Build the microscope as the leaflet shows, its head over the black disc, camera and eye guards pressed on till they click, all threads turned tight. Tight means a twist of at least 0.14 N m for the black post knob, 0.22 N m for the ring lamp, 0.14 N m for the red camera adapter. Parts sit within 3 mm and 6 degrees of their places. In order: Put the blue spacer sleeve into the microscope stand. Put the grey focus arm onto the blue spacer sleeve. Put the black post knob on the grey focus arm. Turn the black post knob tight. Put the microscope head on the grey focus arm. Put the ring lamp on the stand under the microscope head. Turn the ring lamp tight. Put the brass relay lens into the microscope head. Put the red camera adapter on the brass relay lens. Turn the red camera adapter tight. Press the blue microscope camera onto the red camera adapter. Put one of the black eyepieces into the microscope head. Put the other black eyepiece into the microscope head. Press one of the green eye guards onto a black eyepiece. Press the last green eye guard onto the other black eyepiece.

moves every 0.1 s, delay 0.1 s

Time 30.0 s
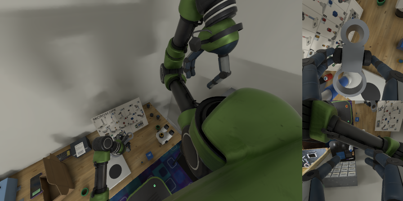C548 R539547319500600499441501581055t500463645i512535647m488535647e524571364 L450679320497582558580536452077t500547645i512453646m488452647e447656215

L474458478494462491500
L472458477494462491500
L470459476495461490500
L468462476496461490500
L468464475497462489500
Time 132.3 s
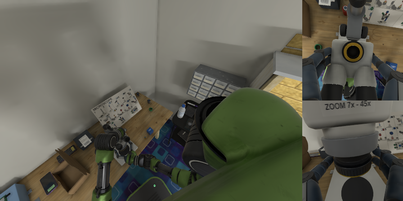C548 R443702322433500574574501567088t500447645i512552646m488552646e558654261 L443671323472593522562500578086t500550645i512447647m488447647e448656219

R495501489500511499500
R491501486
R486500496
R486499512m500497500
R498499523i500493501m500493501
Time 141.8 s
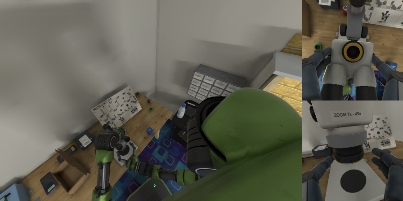C548 R446702314441501581581501559086t500449646i512552647m488552647e563653267 L443671323472593522562500578086t500550645i512447647m488447647e447656219

R478501505t500498500
R488500527m500495500
R485500535i500491502m500490502
R490500533i500490502m500490502
R504499530i500488502m500488502
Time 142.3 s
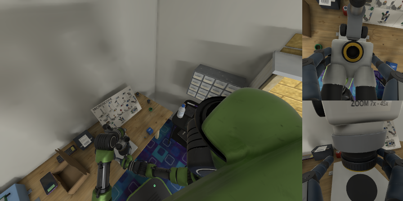C548 R439703322441501581581501559092t500447646i512557646m488556646e555655266 L442671323472593522562500578086t500550645i512447647m488447647e447656219

R520500516i500489501m500490501
R527500496i500497500m500497500
R531500483i500502500m500503500
R537500481t500503500i500504500
R526500480t500506500
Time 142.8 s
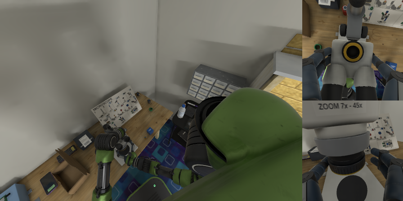C548 R450702322441501580580501559094t500439645i512550647m488550647e563652261 L443670323472593523562499578086t500550645i512447647m488447647e448656219

R498500474t500510500
R470499468t500511501
R458500469t500504500m500501499
R470500491t500499500
R485500517
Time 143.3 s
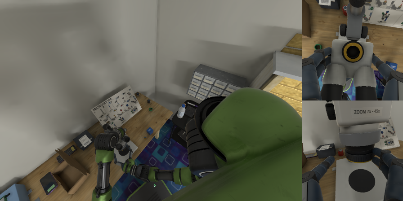C548 R442703311441501581581500559093t500449645i512560646m488559645e560654269 L443671323472593522563500578086t500550645i512447647m488447647e447656219

R488499533t500498500i500491501m500492501
R484499536i500490501m500491502
R496500532i500489501m500490502
R512499525i500489501m500490502
R525500506
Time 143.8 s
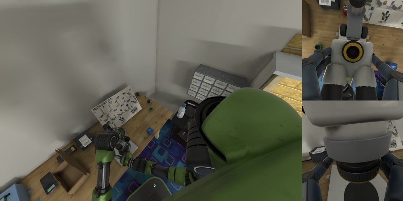C548 R441703325441501581581501559086t500447645i512550646m488550647e556655264 L443671323472593522562500578086t500550645i512447647m488447647e448656219

R525500488i500501500m500501500
R509499483i500503500
R495500487t500504501i500504500m500503500
R489499494t500505501m500502500
Rt500502500
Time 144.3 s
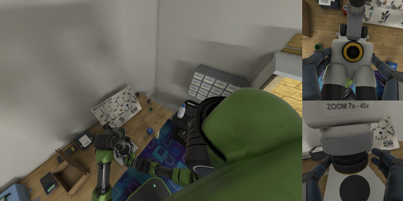C548 R444702322441501580580501559087t500447646i512551647m488551647e559654264 L443671323472593522563500578086t500550645i512447647m488447647e447656219

hold
Rt500499500
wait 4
R500500500
hold
hold
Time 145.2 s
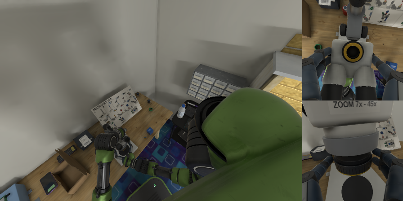C548 R443703322441501580580501559088t500447646i512552647m488552647e558654264 L443671323472593522563500578086t500550645i512447647m488447647e448656219

hold
R500499499t500504500i500496500m500497500
Rt500505500i500495500m500496500
Rt500505500i500495500
Rt500505500i500495500m500496500
Rt500505500i500495500m500496500
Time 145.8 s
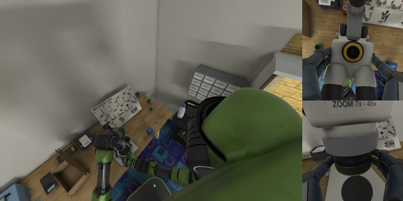C548 R443703322441501580580501559078t500452646i512547646m488548647e558654264 L443671323472593522563500578086t500550645i512447647m488447647e448656219

Rt500505500i500495500m500496500
Rt500499500i500500501m500496500
Rt500503500i500497500m500498500
Rt500509500i500493500m500495500
Rt500515498i500489499m500491499
R500499499500499500500i500489499m500490499
R501499500500494500500t500514498i500488499m500489499
R502498501501489500500t500514499i500487499
R502498501501484500500
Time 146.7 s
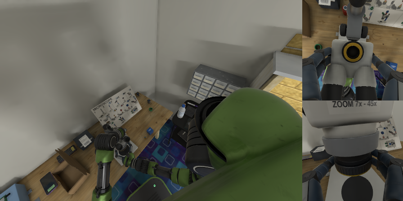C548 R444702322438501578578501562072t500455645i512544646m488544646e558654262 L443671323472593522562500578086t500550645i512447647m488447647e448656219

R502499500501480500500i500489500
R502499500500477500500
R502501500500475499500
R502501500500474499500i500492500m500491500
R503502500500474499500
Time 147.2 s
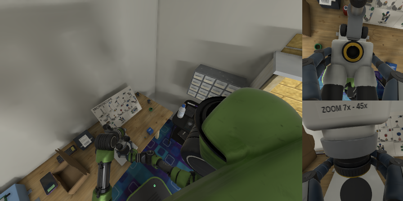C548 R444702323418500557557499582072t500454646i512542646m488544646e552654257 L443671323472593522561500579086t500550645i512447647m488447647e448656219

R503502501499474499500
R504502501499474499500
R505503500499476499500
R505502499499483499500
hold
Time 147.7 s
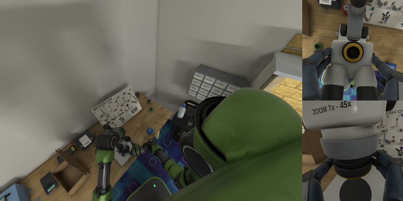C548 R444702323403501525525498597071t500455646i512543646m488544646e541656264 L443671323472593522561500579086t500550645i512447647m488447647e448656219

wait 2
Rt500514498i500492500m500492500
Rt500506499i500497500m500496500
Rt500499500i500501500m500501500
Rt500498500i500502500m500502500
Rt500498500i500503500m500503500
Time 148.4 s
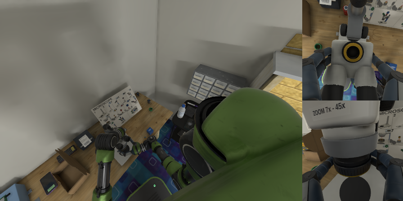C548 R444702323402502521521499598075t500453646i512544646m488545646e541656265 L443671323472593522561500579086t500550645i512447647m488447647e448656219

Rt500497500i500503500m500504500
Rt500494500i500507500m500506500
R500499499
Rt500498500
hold
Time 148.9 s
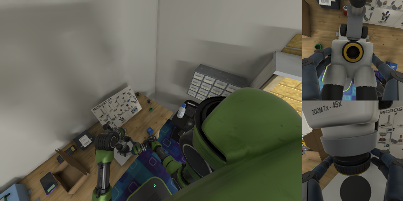C548 R444703323402502520520499598088t500447646i512552646m488551646e540657266 L443671323472593522562500578086t500550645i512447647m488447647e448656219

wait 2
R508499497t500494500i500506500m500506500 Lt500483500i500513500m500512500
R517499495t500487500i500513501m500513501 L501498499t500496500i500503500m500503500
R529499492501501501500i500511500m500512500 Lt500501500i500499500m500499500
R535499488502503501500 Lt500502500i500498500m500498500
R530497476506510502500 Lt500503500i500497500m500497500
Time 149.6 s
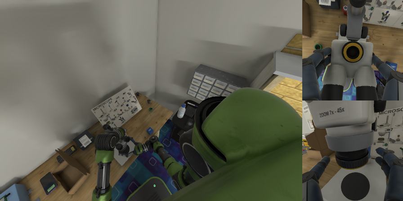C548 R451702321402501521521499598111t500435646i512563647m488563647e543656259 L443670323472593522562500578090t500552645i512445647m488445647e448656219

R521495463511517503500 L501497498t500507500i500495500m500495500
R516493453515519501500 L503488495t500512500i500490500m500490500
R515492451517516498500 L507477493i500494500m500494500
R514492459516510496500 L511464490t500505500i500498500
R511494471513505496500 L514457490500501501500
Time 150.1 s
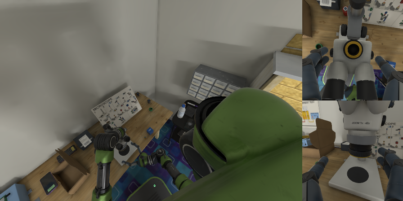C548 R460700305409495542542481589113t500434646i512564646m488564646e561648240 L444665322472593523563499578110t500564645i512436647m488437647e448656221

R507496484 L518461492500507505500
L519472496499512509500
R500500498501500499500 L514485498499511508500
hold
L501498499500502501500
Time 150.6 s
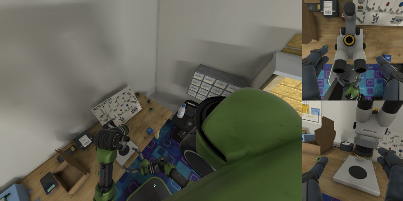C548 R462699299410494544544472585113t500434646i512564646m488564646e566646238 L451652320467591526571506570110t500564645i512437647m488437647e450655226

hold
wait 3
L500500499
hold
hold
L507505503500512509500t500491500i500508500m500508500
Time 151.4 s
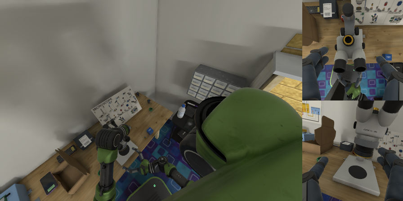C548 R462699299410494544544471585113t500434646i512564646m488564646e566646239 L451652320467591526572506570110t500564645i512437647m488437647e450655226

L515510507500524517500t500487500i500511500m500511500
L520515511500532523500t500488500i500511500m500511500
L520515512501533524500t500488500i500511500m500511500
L519516512501533525500t500488500i500511500m500512500
L519517511501534525500t500488500i500511500m500512500
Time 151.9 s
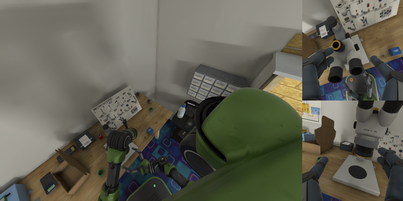C548 R462699299410494544544471585113t500434646i512564646m488564646e566646238 L458657325455577544588532534075t500546645i512453647m488453647e451655224

L519517511501534524500t500488500i500512500m500512500
L518517512500534524500t500488500i500512500m500512500
L518518512500534524500t500495500i500512500m500511500
L517520512500534524500t500495500i500505500m500505500
L517521512499534524500t500499500i500501500m500501500
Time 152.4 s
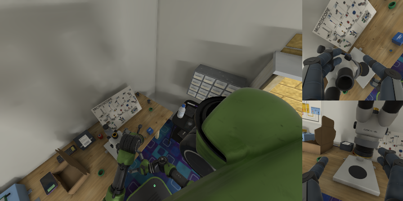C548 R462699299410494544544471585113t500434646i512564646m488564646e566646239 L467665331458560568575565489046t500532645i512469647m488469647e452656220

L516521512498533525500t500493499i500504499m500504499
R500499499 L516522511498533525500t500498500i500503500m500503500
L515524511497533525500t500494499i500506499m500506499
L514525511496534525500t500501500i500501500m500501500
L514525512495533525500i500499500m500499500
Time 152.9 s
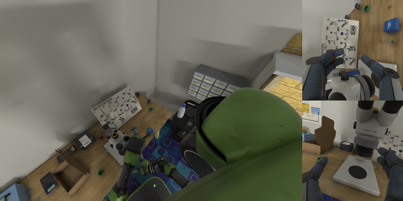C548 R462699299410494544544471585113t500434646i512564646m488564646e567646238 L474676337477550584530585457036t500526645i512474646m488474646e453656220

L513526511494533524500
L512526511493533524500
L511526511492533524500
L511525511492533524500
L510524510491533524500
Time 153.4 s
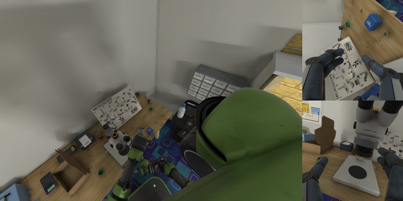C548 R462699299410494544544471585113t500434646i512564646m488564646e567646238 L480688343502555584472580448040t500529645i512472646m488472646e455655225

L509523510491533524500
L508522509490533523500
L507521509489534523500
L506519507489534522500
L505518507489534522500
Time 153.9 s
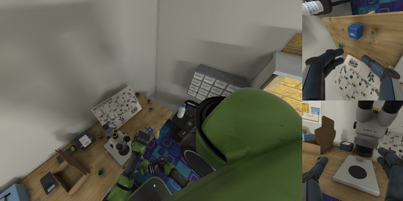C548 R462699299410494544544471585113t500434646i512564646m488564646e566646238 L484698347519571567423553466040t500529645i512472646m488472646e458652234

L504517506488534521500
L503516505488534520500
L502514504488534520500
L501514503488534519500
L501513502488535519500
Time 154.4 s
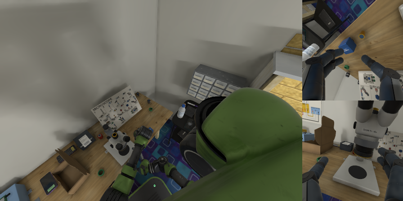C548 R462699299410494544544471585113t500434646i512564646m488564646e566646238 L486706349523589540403522507040t500529645i512472646m488472646e461648244

L501513502488535518500
L501512501488536518500
L501512501488536517500
L501512500489536516500
L501511500490534515500
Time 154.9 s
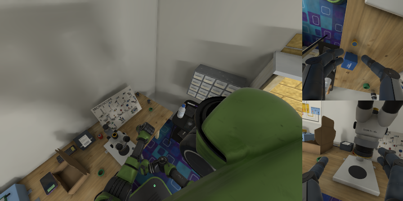C548 R462699299410494544544471585113t500434646i512564646m488564646e566646238 L486713350512599511418503557040t500529645i512472646m488472646e465642253

L501509500492527512500
L501506500495519508500
L501503499497512505500
L500502498498508503500
hold
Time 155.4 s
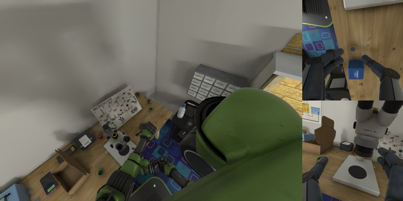C548 R462699299410494544544471585113t500434646i512564646m488564646e566646238 L486716350500600501439500579040t500529645i512472646m488472646e467639257

hold
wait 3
R499500498
hold
hold
hold
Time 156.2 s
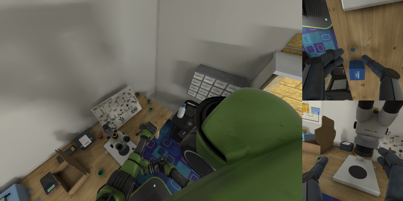C548 R462699299410494544544471585113t500434646i512564646m488564646e567646239 L486716350500600500440500580040t500529645i512472646m488472646e467639257

L499506499
L498514498500501501500
L497521498
L498524498
L499521498
L499516498
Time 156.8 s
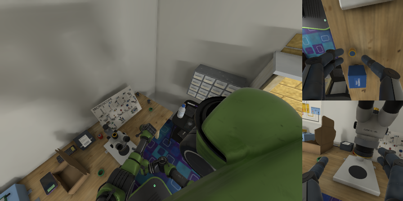C548 R462699299410494544544471585113t500434646i512564646m488564646e567646239 L486724349499600500440500580040t500529645i512472646m488472646e468637260

L500508499
hold
hold
hold
Lt500497500i500504500m500504500
Lt500496500i500505500
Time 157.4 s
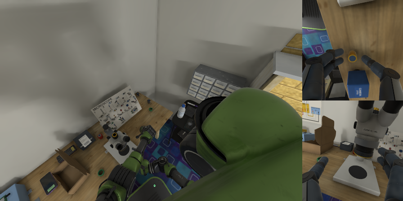C548 R462699299410494544544471585113t500434646i512564646m488564646e567646239 L486727349499600500440499580038t500528645i512473646m488473646e468636261

Lm500504500
Lt500496500i500505500m500504500
Lt500496500i500505500m500504500
Lt500496500i500505500m500504500
Lt500496500i500505500m500504500
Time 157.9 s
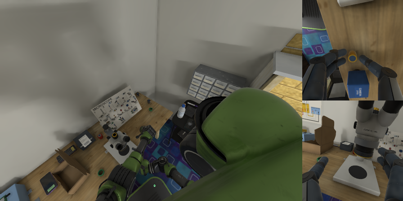C548 R462699299410494544544471585113t500434646i512564646m488564646e567646239 L486727349499600500440499580025t500522645i512480646m488479646e468636261

Lt500496500i500505500m500504500
Lt500496500i500505500m500504500
Lt500496500i500505500m500504500
Lt500496500i500505500m500504500
Lt500496500i500505500m500504500
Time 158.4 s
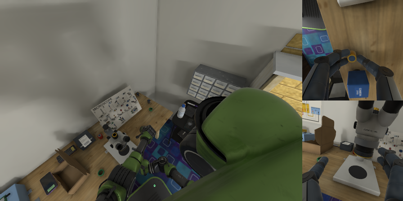C548 R462699299410494544544471585113t500434646i512564646m488564646e567646239 L486727349499600500440499580014t500516645i512487647m488485646e468636261

Lt500501500i500500499m500504500
Lt500498499i500503498m500501499
Lt500491497i500507497m500505498
Lt500487495i500509497m500507497
L499497499i500509497
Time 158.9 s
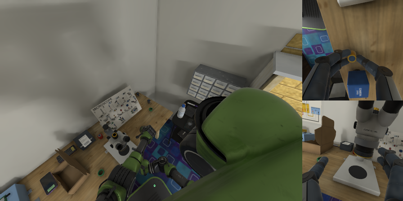C548 R462699299410494544544471585113t500434646i512564646m488564646e567646239 L486727349499600500440499580010t500514645i512488646m488486646e468636261

L499489499t500491496m500508497
L498479499499500499500i500510497
L493468499493501495500
L487461500486503490500
L479455499478507484500t500490496i500510496
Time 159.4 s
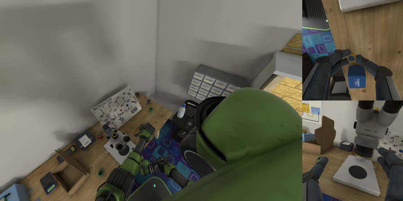C548 R462699299410494544543471585113t500434646i512564646m488564646e567646239 L483717349504600493441508581010t500514644i512488647m488487646e465638260

L473451499475510479500t500488495i500511495m500509496
L469445497476512478500t500487495i500512495m500510496
L467443495479512480500t500486494i500513495m500511496
L466442492484509487500
L465442491489505494500
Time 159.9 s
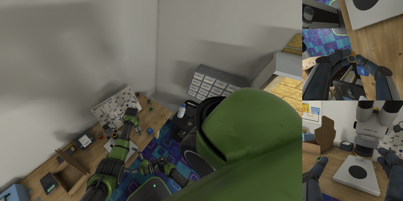C548 R462699299410495544543471585113t500434646i512564646m488564646e567646238 L471694347527587458463549579009t500514644i512488647m488487646e454631270

L465442489494499501500
L464442488498495505500
L464443487503492507500
L464443485506490508500
L465445480509490509500
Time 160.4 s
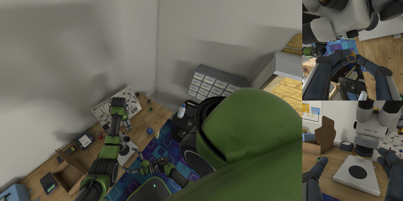C548 R462699299410494544543471585113t500434646i512564646m488564646e567646238 L455668342525588460455547576009t500514644i512488647m488487646e448634268

L466447475513491511500
L468454467519493515500
L471463462523495518500
L478478463523497518500
L484492470520499516500
